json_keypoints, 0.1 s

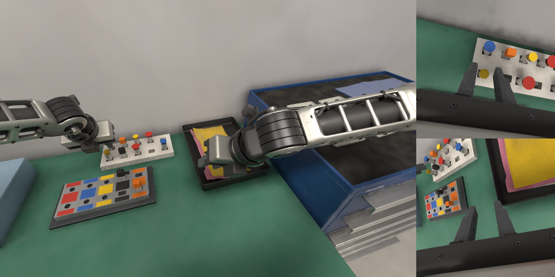R 410 -139 130, 56 33 -76, -5 -91 -42, 29. L 632 123 82, 54 -3 -84, -5 -100 0, 28. Base. Head -20 40. Camera 120 -29 468, 72 -26 -64, -34 -94 0
{"right": {"points": [343.1, -177.7, 221.4, 411.6, -116.5, 140.3, 409.2, -160.9, 119.6]}, "left": {"points": [566.9, 126.2, 183.3, 630.8, 99.1, 82.5, 633.2, 146.6, 82.5]}, "base": [0.0, 0.0, 0.000], "head": [-0.350, 0.698]}

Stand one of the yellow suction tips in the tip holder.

{"right": {"points": [343.6, -177.3, 221.7, 412.1, -116.3, 140.5, 409.6, -160.7, 119.9]}, "left": {"points": [566.7, 126.4, 182.3, 630.7, 99.2, 81.7, 633.1, 146.7, 81.6]}, "base": [-0.1, -0.1, 0.000]}
